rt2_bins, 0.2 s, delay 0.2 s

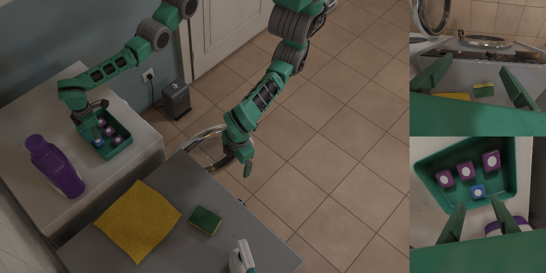R 576 -160 934, 0 0 -100, 7 100 0, 54. L 308 319 977, 0 0 -100, 18 98 0, 104. Base. Camera 767 684 2053, -36 -40 -84, -72 69 -3

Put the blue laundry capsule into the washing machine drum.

0 129 127 111 128 128 128 123 128 128 128 128 128 128 0 128 128 128
